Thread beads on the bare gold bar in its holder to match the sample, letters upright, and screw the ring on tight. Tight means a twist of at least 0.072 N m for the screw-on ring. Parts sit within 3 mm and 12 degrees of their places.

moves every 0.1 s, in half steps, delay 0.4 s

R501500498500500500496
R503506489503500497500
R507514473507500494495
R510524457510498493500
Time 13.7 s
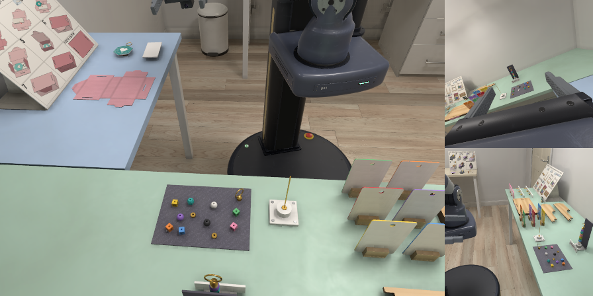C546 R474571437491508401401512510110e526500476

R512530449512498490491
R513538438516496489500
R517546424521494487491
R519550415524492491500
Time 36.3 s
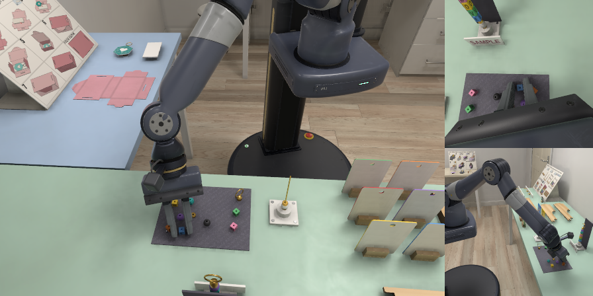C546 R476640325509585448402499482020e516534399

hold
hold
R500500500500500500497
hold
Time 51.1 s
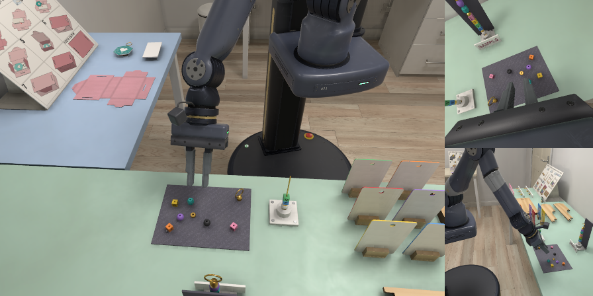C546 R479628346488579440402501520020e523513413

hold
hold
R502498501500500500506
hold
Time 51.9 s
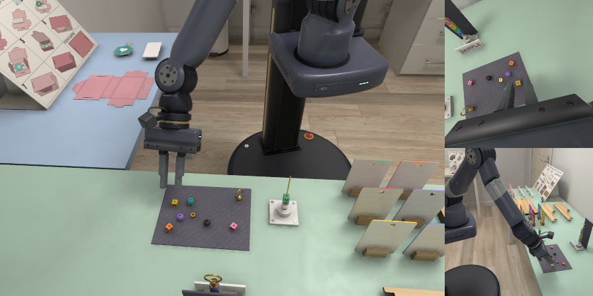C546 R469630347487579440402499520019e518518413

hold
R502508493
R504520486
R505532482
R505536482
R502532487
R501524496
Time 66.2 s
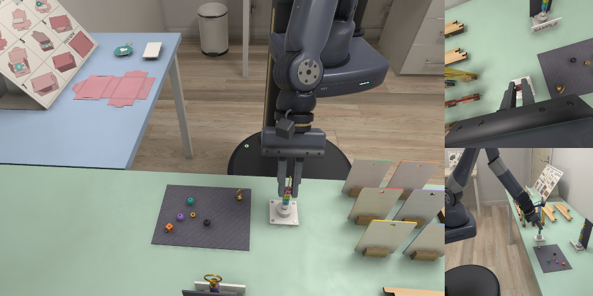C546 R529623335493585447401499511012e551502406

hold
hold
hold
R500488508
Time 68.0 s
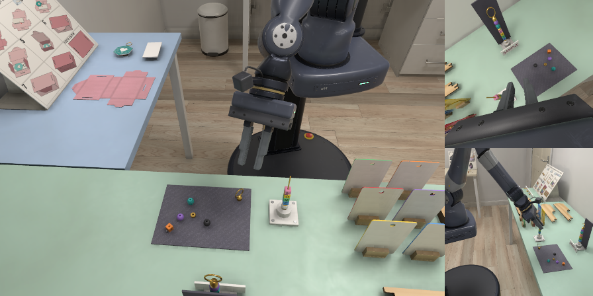C546 R505609342468576443414502551024e549497416

R465560494504526493500
R482566497508520493500
R494564500508514493500
R501550502507508496500
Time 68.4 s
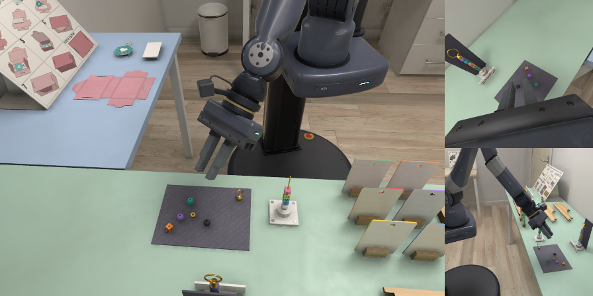C546 R486613340449572454435502576019e543504408

R501532502505506496500
R501516502
hold
hold
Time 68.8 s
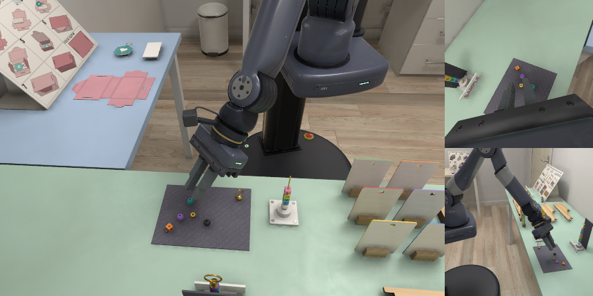C546 R482627339447577465446501584019e538513399

hold
hold
R496508495
R491520490
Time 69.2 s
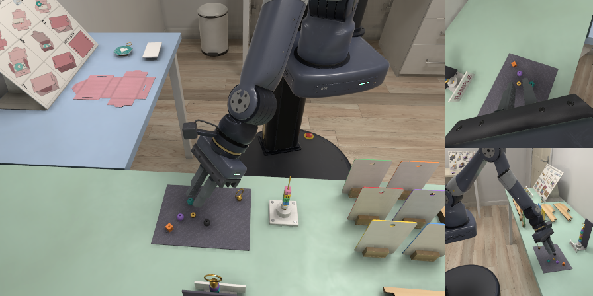C546 R482630339447579468448500585019e538515398

R488532487
R490536486
R493532492
R497522497
R501512502
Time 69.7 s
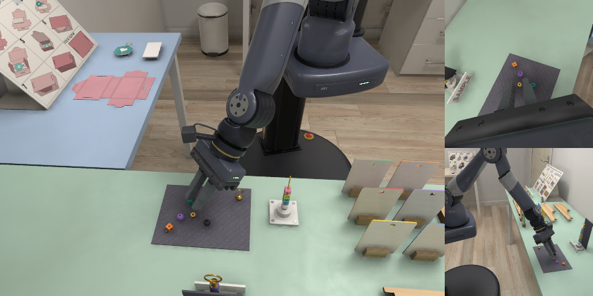C546 R481633338447579468448500585019e536519396

hold
hold
R501500502500500500490
hold
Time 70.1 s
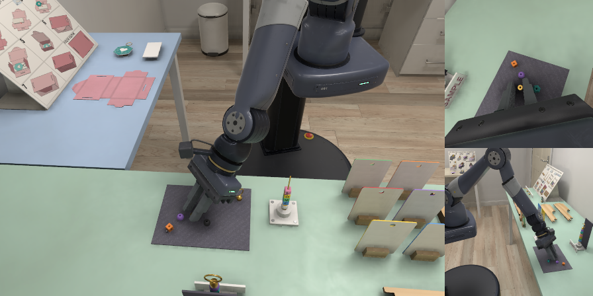C546 R479640336447579468448500585019e534523393

hold
hold
hold
R500498500500500500497
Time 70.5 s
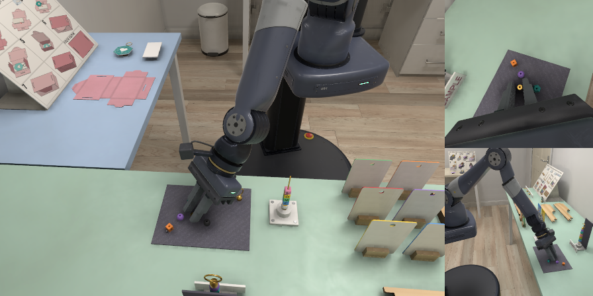C546 R479640336447579468448500585012e534523393

hold
hold
R502498501
R502496501
R501486502
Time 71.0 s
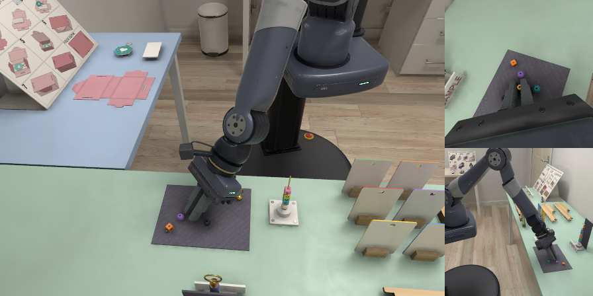C546 R479640336447579468448500585010e534523393

R502476501
R518460505499500502500
R538448508499498502500
R560442512500496500500
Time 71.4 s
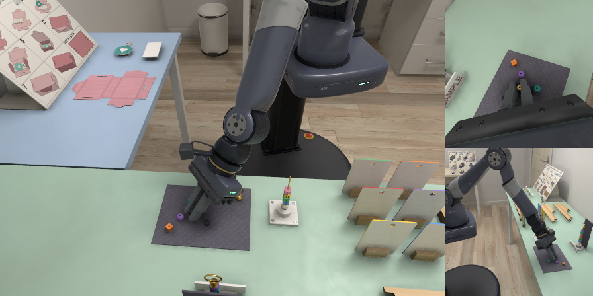C546 R480639336448579468448500585010e535522393

R575442515504494499500
R584446517504492499500
R586450516502492499500
R586452516502492499500
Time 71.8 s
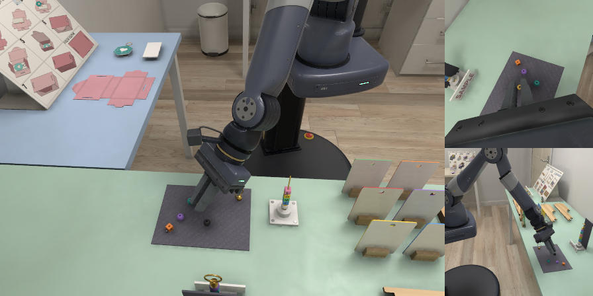C546 R485630337447578467447500585010e539516396

R586452516502490499500
R586452516501490498500
R584454515499488498500
R578460504500488500500
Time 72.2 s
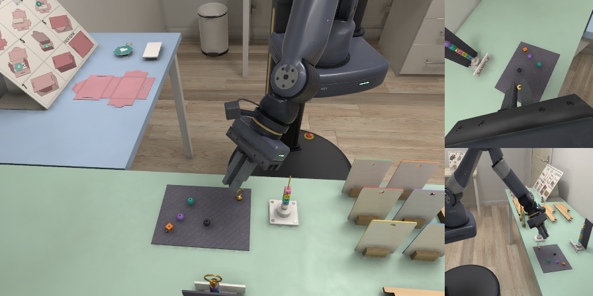C546 R506618341450579465441499581010e553502405

R569466494498490501500
R548480486498492499500
R527490484498494499500
R509498489
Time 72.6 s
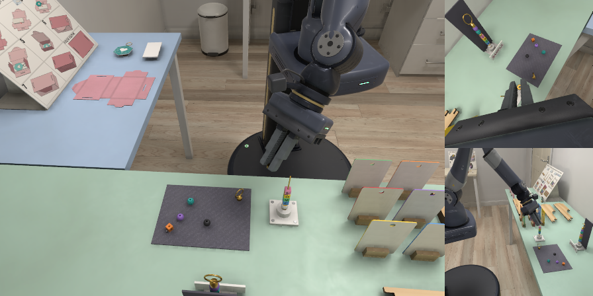C546 R524608343453579461435499576010e564494415

hold
R500500500
hold
hold
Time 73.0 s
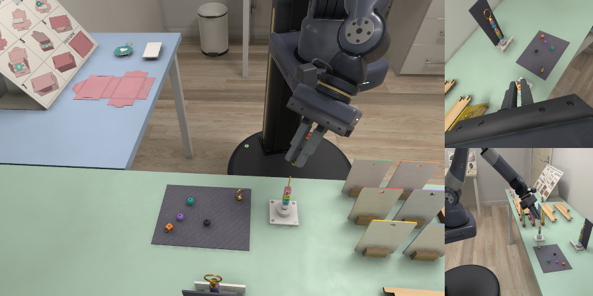C546 R531605340455579458432500573010e567493416

R494500495
R491500490
R490502486
R491502484
R492504486
R494506493
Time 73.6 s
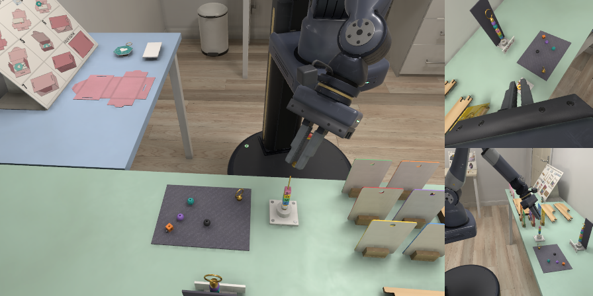C546 R530605339455579458432500573010e566494415

R497506497
R498508501
R500510500
R501512502
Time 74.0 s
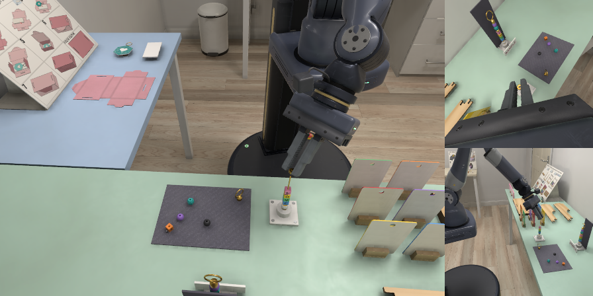C546 R529606336455579458432500573010e566495413

R501514502
R499518502
R498528501
R500536500
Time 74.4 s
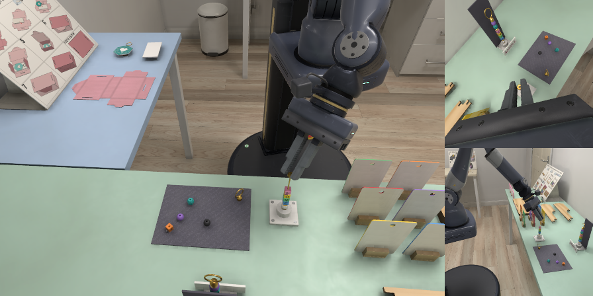C546 R528609336455579458432500573010e565496411

R501534502
R501522502500500500511
hold
R500502500
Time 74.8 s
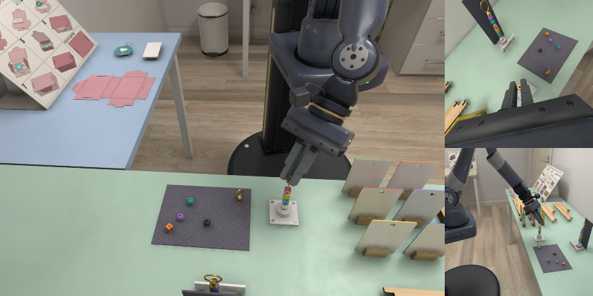C546 R528615336455579458432500573010e564499407

hold
hold
hold
R507490508
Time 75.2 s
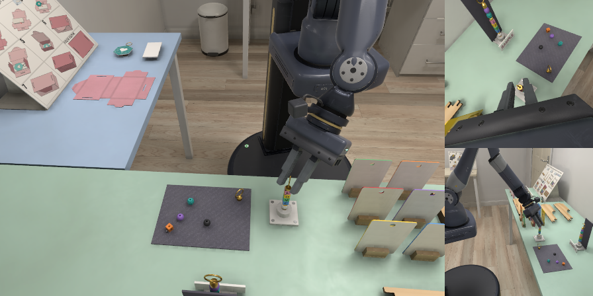C546 R528618336455579458432500573021e564501404

R513480517
R519474528500498500500
R515476535
R489494539504502499500
R457516538506508498500
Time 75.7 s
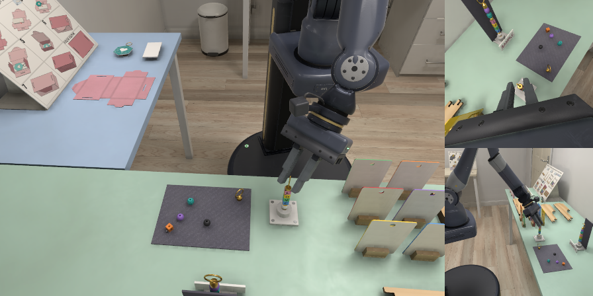C546 R530616337455579458432500573021e565499406

R426528530504514499500
R406532521502516499500
R397530510502516499500
R394528502500516500500
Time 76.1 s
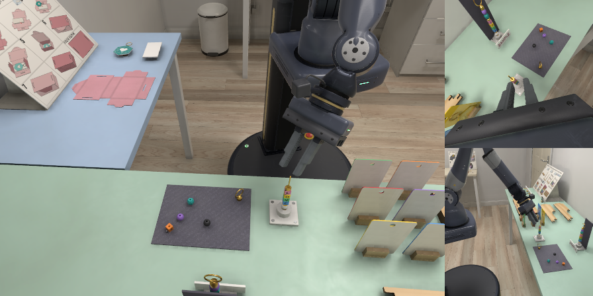C546 R527615345455580460433499574021e564496411

R394526500496516501500
R398526501497514503500
R406526501497512503500
R416526500497510503500
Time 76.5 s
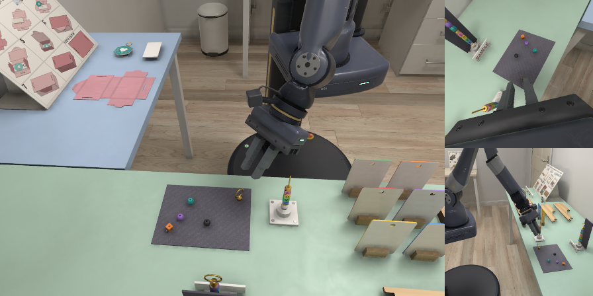C546 R506622348451581467442498582021e552502406

R441522499
R466514499498502501500
R485506500
hold
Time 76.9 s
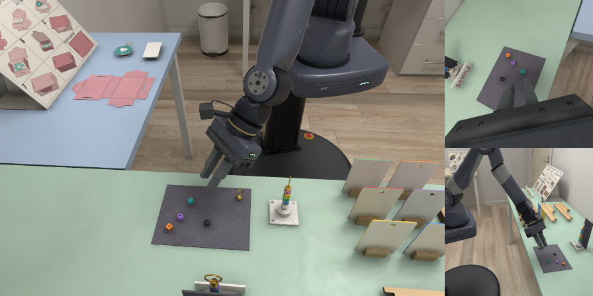C546 R485628348447579470450500587021e540510402

hold
hold
hold
R496508495
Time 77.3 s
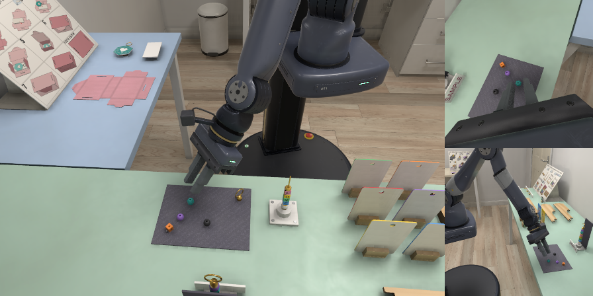C546 R480630347446579470451500587021e537512401

R491520490
R488532487
R488538487
R493534492
R497522497
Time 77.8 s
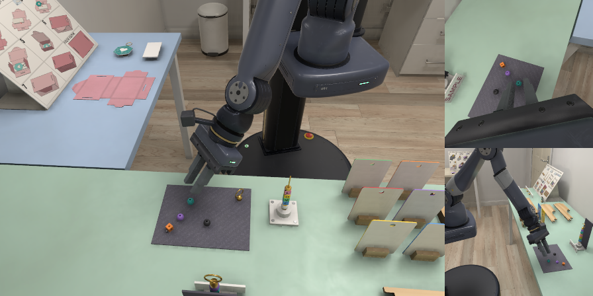C546 R480631347446579470451500587021e536514400

R500510500
hold
hold
R501498502500502500488
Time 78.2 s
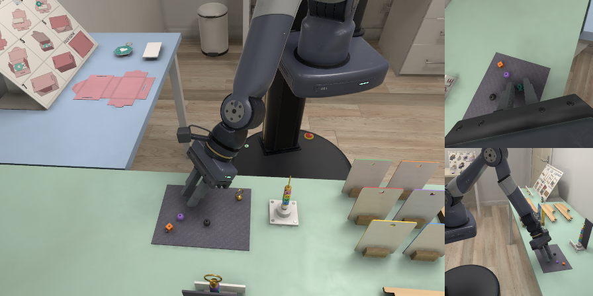C546 R478639344446579470451500587021e533520396

hold
hold
hold
hold
